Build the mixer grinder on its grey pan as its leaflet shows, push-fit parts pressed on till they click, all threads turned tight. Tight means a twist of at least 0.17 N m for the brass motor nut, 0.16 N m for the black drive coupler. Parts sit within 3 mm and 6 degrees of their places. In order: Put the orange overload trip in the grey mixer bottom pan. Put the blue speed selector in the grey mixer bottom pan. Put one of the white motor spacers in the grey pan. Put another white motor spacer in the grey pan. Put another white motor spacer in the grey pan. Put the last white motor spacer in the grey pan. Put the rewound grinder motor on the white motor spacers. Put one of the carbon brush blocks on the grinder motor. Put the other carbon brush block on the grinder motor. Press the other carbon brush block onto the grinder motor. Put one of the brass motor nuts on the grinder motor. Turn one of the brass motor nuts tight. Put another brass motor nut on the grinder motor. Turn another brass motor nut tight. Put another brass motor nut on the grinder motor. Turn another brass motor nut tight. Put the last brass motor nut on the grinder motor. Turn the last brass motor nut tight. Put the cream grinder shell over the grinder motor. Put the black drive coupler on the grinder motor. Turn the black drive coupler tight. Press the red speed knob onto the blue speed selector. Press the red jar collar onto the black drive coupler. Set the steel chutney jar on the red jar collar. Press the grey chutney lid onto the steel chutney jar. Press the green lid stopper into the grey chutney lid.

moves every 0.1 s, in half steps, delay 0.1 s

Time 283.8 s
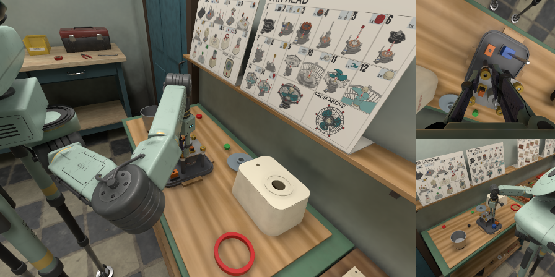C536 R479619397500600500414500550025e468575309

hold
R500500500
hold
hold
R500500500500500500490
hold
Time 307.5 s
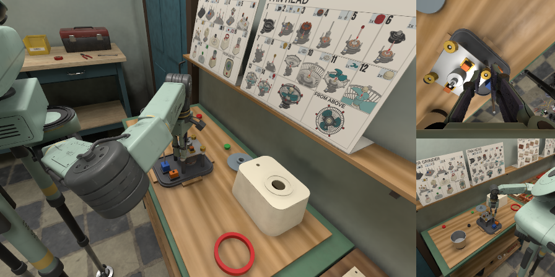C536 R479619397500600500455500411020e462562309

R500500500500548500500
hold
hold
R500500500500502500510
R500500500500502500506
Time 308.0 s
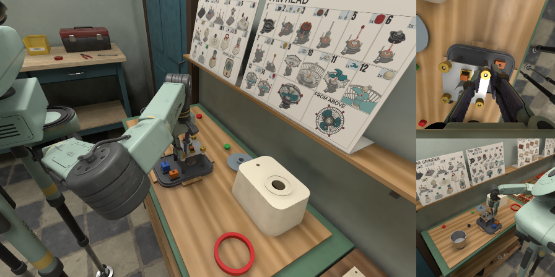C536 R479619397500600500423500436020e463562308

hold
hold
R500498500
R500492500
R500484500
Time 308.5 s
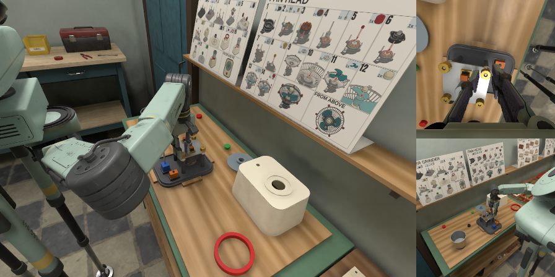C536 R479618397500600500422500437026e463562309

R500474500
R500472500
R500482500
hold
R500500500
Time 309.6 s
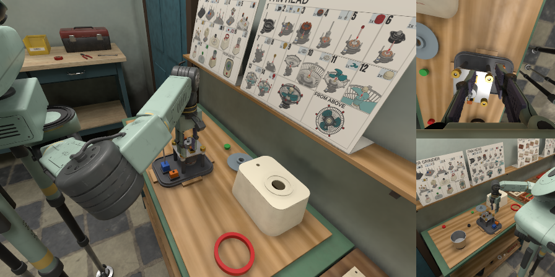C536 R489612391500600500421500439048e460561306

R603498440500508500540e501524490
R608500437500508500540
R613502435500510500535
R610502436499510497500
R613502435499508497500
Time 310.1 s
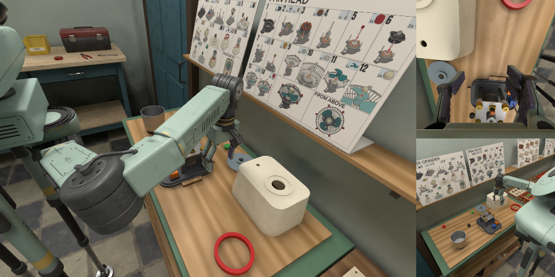C536 R514612377499600501417499445088e461566305

R613502435499508497500
R609504438499508497500
R601502444499508497500
R589502450499506497500
R572504464499506497500
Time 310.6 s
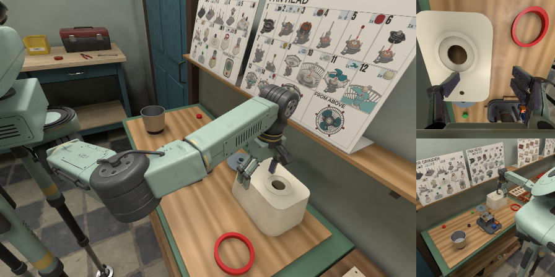C536 R542612361498600501413499451100e468568311

R560510487
R551516512
R540516521
R530508518
R519502512
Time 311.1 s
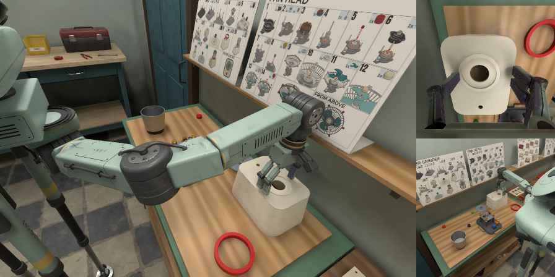C536 R556615360499600500412499453100e475571322

R512500508499500497500
hold
hold
hold
R501510503
R501518504
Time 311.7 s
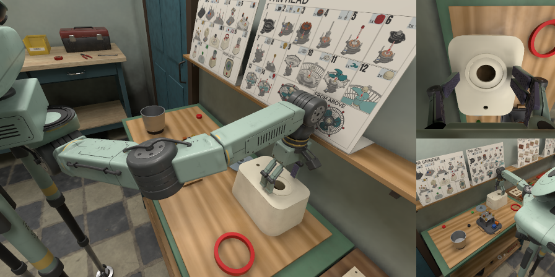C536 R558616361500600500412500452100e477571325

hold
R500504500
hold
hold
R500500500501500498478
hold
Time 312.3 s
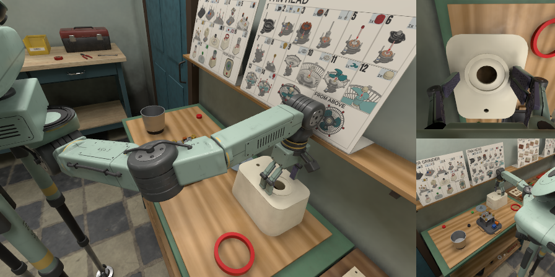C536 R558618362500600500412500452100e477572325

hold
hold
hold
hold
R501500503
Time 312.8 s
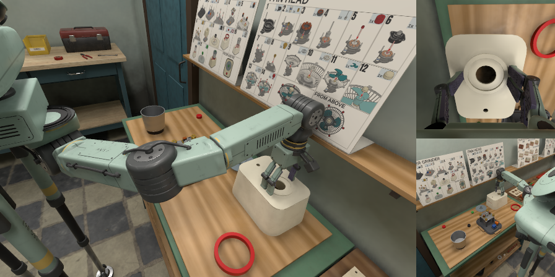C536 R558618362501600500412500453088e477572324

R501494503
R495484503500498500500
R469464507500482500500
R437448514500464500500
R418430522499448502500
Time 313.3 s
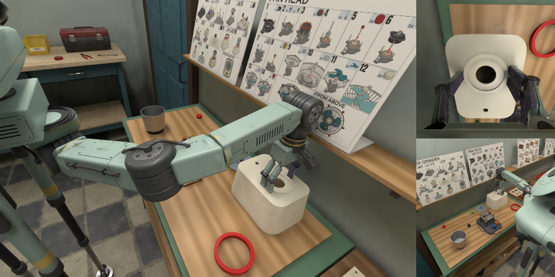C536 R556615363501600500415500448088e476570323

R408420532499438504500e470470470
R406416540499430504500e475470480
R407418544500428506500
R404418552500424506500
R404424558501428504500
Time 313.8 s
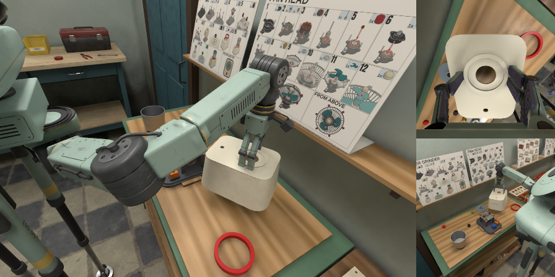C536 R530594372499600498462498408088e467560315

R403434568501432504500
R403444575501438504500
R405456582503442503500
R404466585504448501500
R405476590502454501500
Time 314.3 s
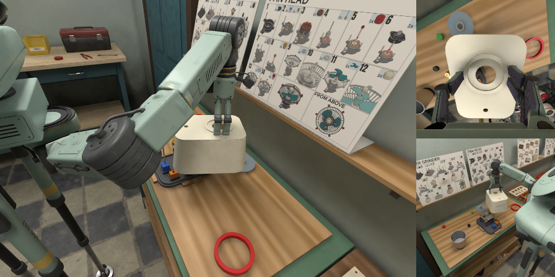C536 R505579390499600498519499402088e467555319

R406486592502458501500
R417502585502464501500
R432518571503472499500
R457546543502484501500e522524515
R484570516e518540495
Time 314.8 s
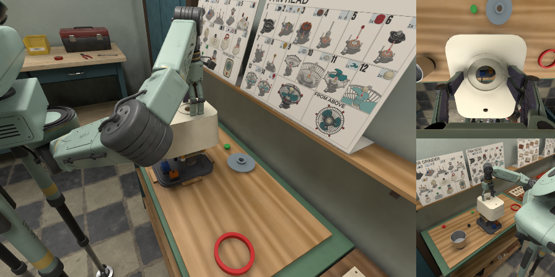C536 R485579409501600499547499412088e470552328

R499586502
R503586499
R500576500
R500566500
R500550500
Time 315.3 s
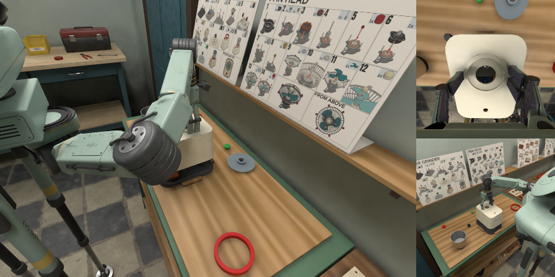C536 R483601411501600500549500413088e474564324

R500536500
R498522499
R500512500
R500504500
hold
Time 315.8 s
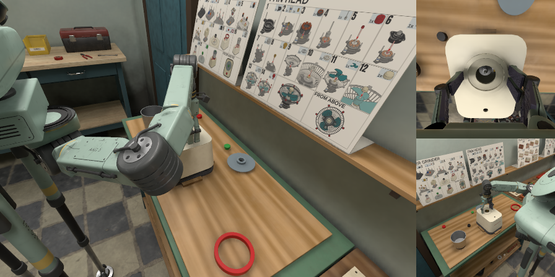C536 R483609411500600500549500413088e475567323

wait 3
R500498500
R502500501501500503500
R502504501
R500508500
R500510500
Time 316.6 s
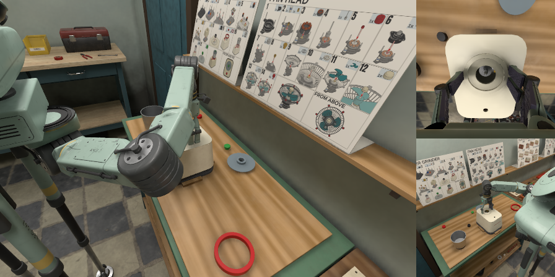C536 R483610412499600501549501413088e475568323

R500512500
R500514500
R498514499
R498510499
R500504500
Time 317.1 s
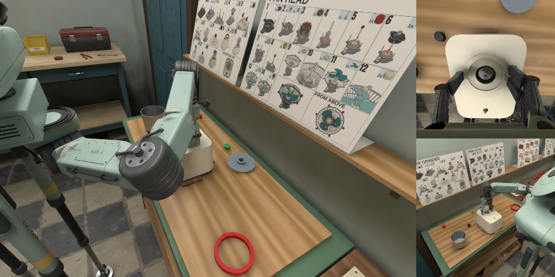C536 R483614412499600501549501413088e475570323

hold
hold
R500502500500500500510
R500502500500500500508
hold
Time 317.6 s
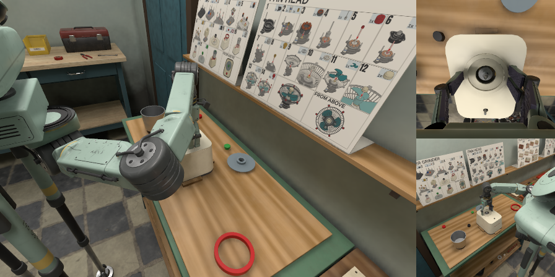C536 R483614412500600500549500413089e475570323

hold
R500492500
R500478500
R500476500
R500486500
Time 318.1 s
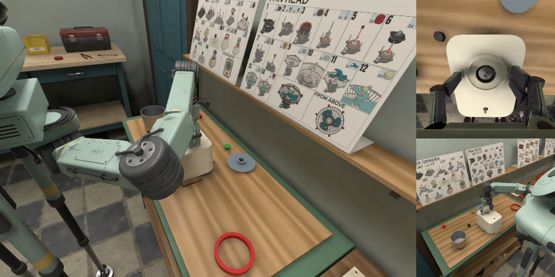C536 R483612412500600500549500413096e475569323

hold
R500500500
hold
R501496517500490500460
R504486547500472500460
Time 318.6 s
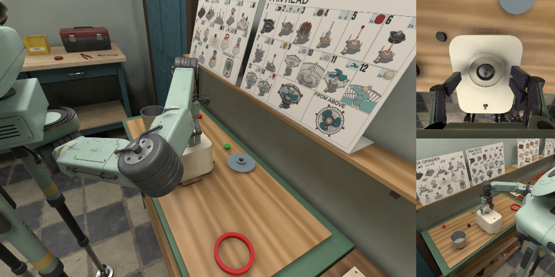C536 R483611412500600500550500413096e475568323

R505482577499454497460
R506486594499444497460
R506496602499436497460
R503510604499432497465e527500603
R499530596501432498500e516498589
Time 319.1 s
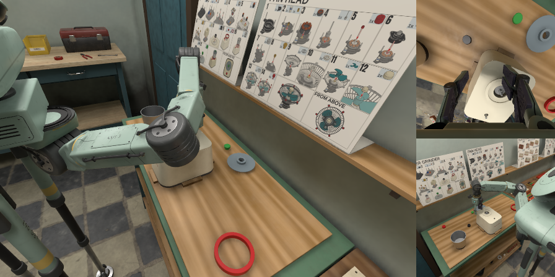C536 R484608434501600499583499445064e482567343

R497554583500434500500e515516572
R494574565502438501500
R492588552502440501500
R491590537502448501500
R490584526502458501500
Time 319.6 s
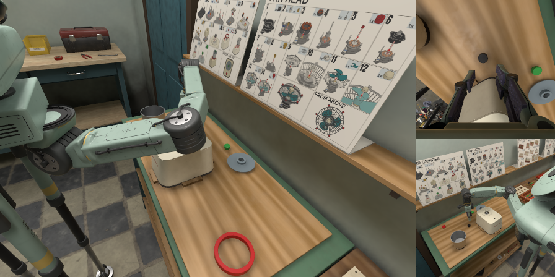C536 R483625452500600499600500499043e487573362

R491566516502472501500
R496538507502486501500
R500512500
hold
hold
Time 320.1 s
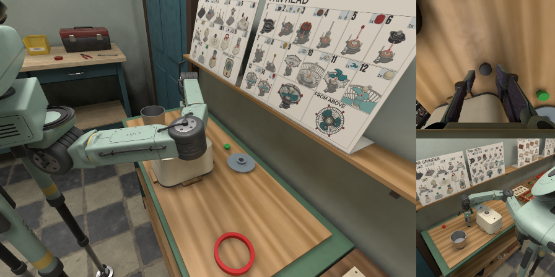C536 R481636455500600500599500516043e488581365

R500500500
hold
R500510500
R501528498
R501538498
R501538498
R500526500
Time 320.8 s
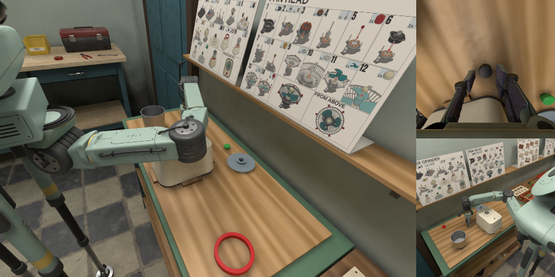C536 R482642455500600500599500516043e489584365

R500514500
hold
hold
hold
R500498500500502500479
hold
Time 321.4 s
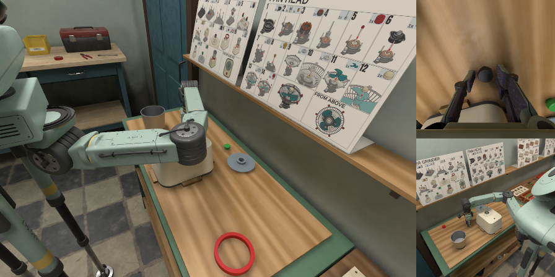C536 R481645455500600500599500516043e489585365

R500500500500500500500
hold
hold
hold
hold
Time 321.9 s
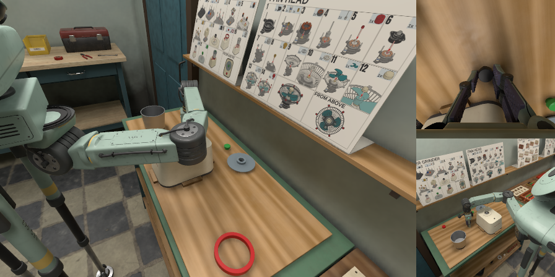C536 R481644454500600500599500515030e489585365

hold
R500492500
R500480500
R498452493500486500500
R493422481500464500500
R489398467502442501500
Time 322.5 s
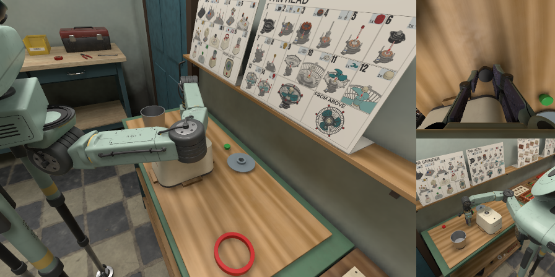C536 R481637454500600500597500522030e488583364

R490388453500424500500e489450463
R494386437500412500500e482440444
R500396420497408501500e476440430
R509418404497408501500e473456418
R520446389497408501500e468476400
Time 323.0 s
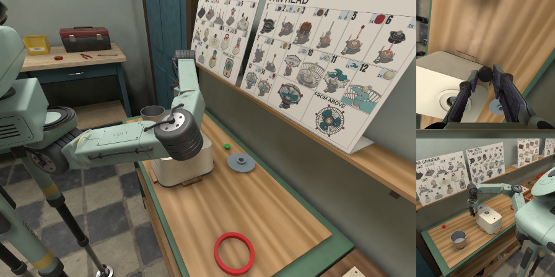C536 R480610438500600501558499581030e485569351

R529468381498414499500e462484394
R531484386498426499500e455484396
R522496415498448499500e464492426
R511506459497476501500
R504510489
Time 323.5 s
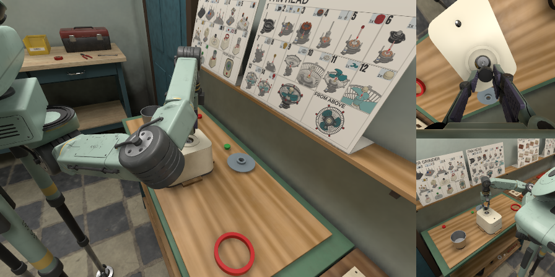C536 R486603412500600501499499600030e475565326

R502508501
hold
R500502500
hold
hold
hold
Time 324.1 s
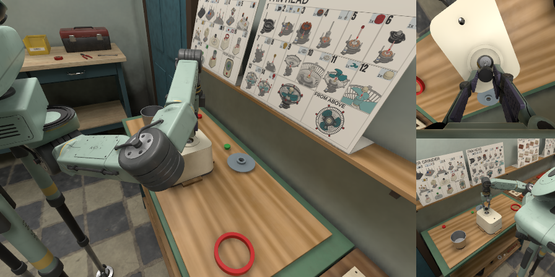C536 R487605412500600500498500600030e475566325

R494504498
R488508498
R484510499
R484510499
R489512501
R497514501
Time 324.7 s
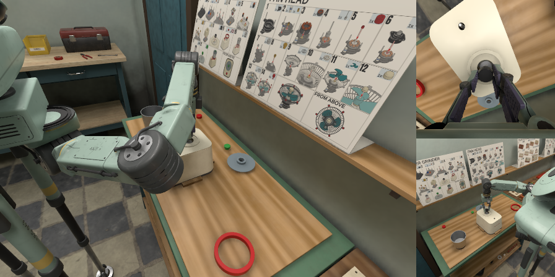C536 R484607411500600500498500600030e475566324

R500518500
R500518500
R500512500
hold
hold
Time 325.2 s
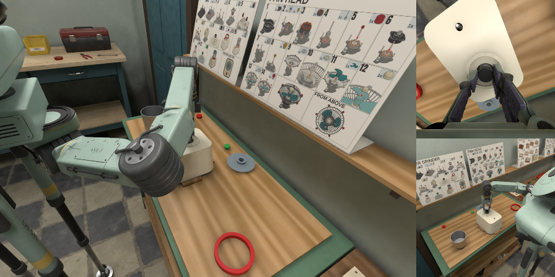C536 R483610412500600500498500600030e475568324

R501506498500548500500
R501506498500598500500
R501504498500620500500
R501504498500624500500e480462496
R501504498500628500500e488478498
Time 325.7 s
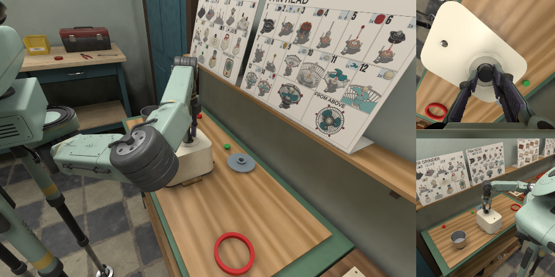C536 R483610411500600500550500587030e472562323

R501504498500626500500e498498499
R500504500498626499500e502502501
R500504500500622500500e499498502
R500504500500626500500e500500500
R500502500500624500500e500502500
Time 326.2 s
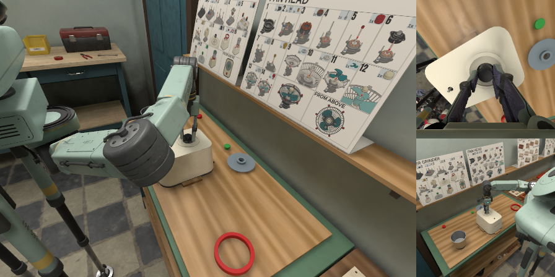C536 R483610411500600500600500491030e471559322

R500502500500626500500e502504501
R500502500500626500500e502504501
R500502500500626500500e497494501
R500502500500624500500e500498500
R500502500500624500500e497494501
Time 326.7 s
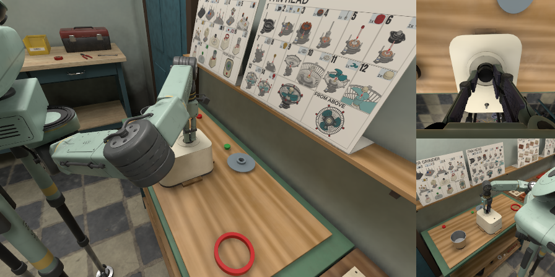C536 R483610412500600500537500407030e471559322

R500500500500624500500e500500500
R500500500500626500500e504508501
R500500500500622500500e500496500
R500500500502622501500e492484500
R502500501502614501500e494488500
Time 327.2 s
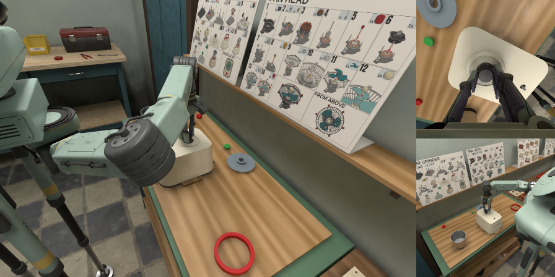C536 R483610412500600500432500427030e471559323

R500500500500574500500
R500500500500530500500
hold
hold
R500500500500500500510
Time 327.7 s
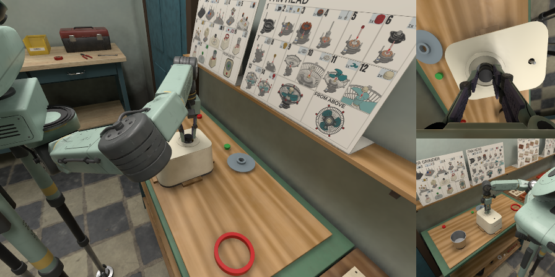C536 R483610412500600500404500473030e470557323

R500500500500500500508
hold
hold
R500500500500492500500
R500500500500454500500
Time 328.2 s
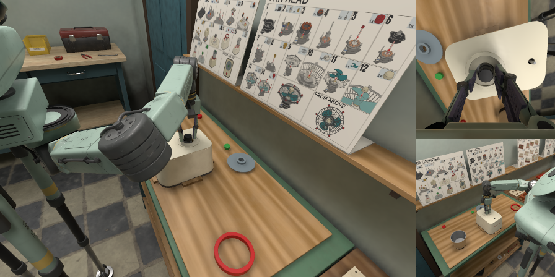C536 R483610412500600500404500473038e470557323

R500502500500412500500e523546501
R501504498500388500500
R501504498500386500500
R500502500500384500500e513530504
R500502500498386499500e507514504
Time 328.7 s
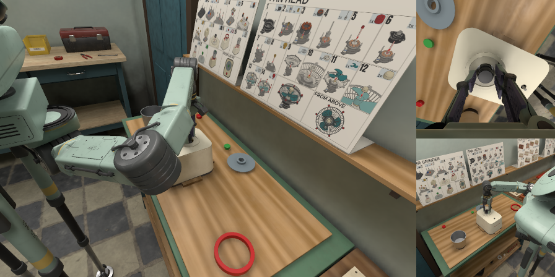C536 R483611412500600500456500410038e475568323

R500500500500386500500e497494501
R500500500500386500500e500500500
R500500500500386500500e498496499
R500500500500386500500e502506501
R500500500500384500500e498496499
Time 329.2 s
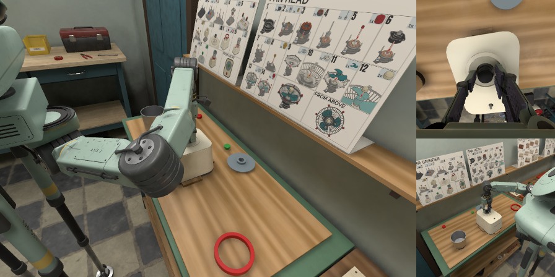C536 R483611412500600500545500411038e475568323

R500500500500384500500e503506499
R500500500500386500500e499498497
R500500500500384500500e502506501
R500500500500388500500e498496499
R500500500500386500500e500498500
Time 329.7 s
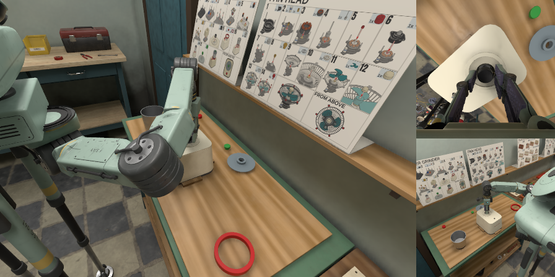C536 R483611411500600500600500505038e475568323

R500500500500384500500e496490499
R500500500500384500500e500502500
R500500500500386500500e500500500
R500500500500386500500e502504501
R500500500500386500500e500498500
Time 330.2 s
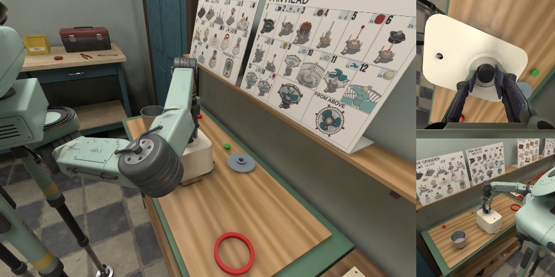C536 R483611412500600500546500589038e475568323

R500500500500384500500e502506501
R500500500500384500500e500500500
R500500500500384500500e502504501
R500500500500384500500e500500500
R500500500500394500500
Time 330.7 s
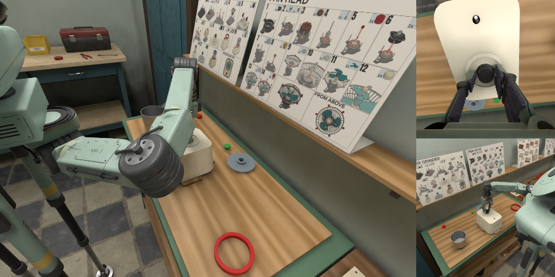C536 R483611411500600500456500590038e475568323

R500500500500432500500e505512504
R500500500500474500500
hold
hold
R500500500500500500486
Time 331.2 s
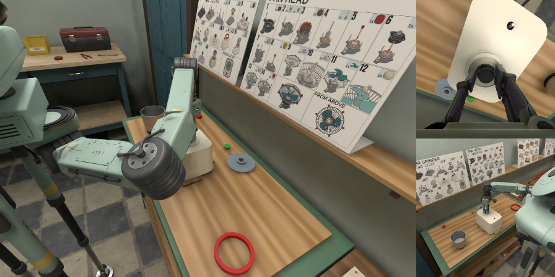C536 R483611411500600500418500557038e476570324

hold
hold
hold
hold
hold
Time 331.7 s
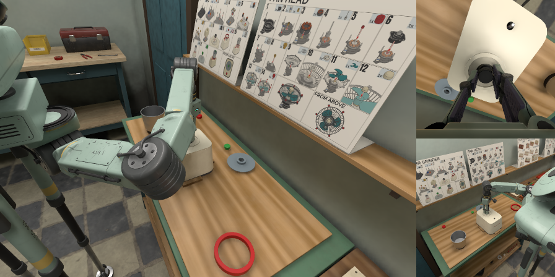C536 R483611411500600500418500557030e476570324

R500500500500508500493
R500500500500546500504
R500500500500588500500
R500500500500610500500
R502500501500612500500e476446497
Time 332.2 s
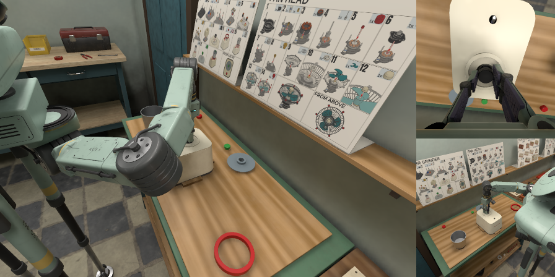C536 R483611411500600500448500585029e475567323

R502500501500614500500e484464499
R502500501500616500500e492482500
R502500501500616500500e502504501
R502500501500616500500e496494499
R503500499500616500500e500500500
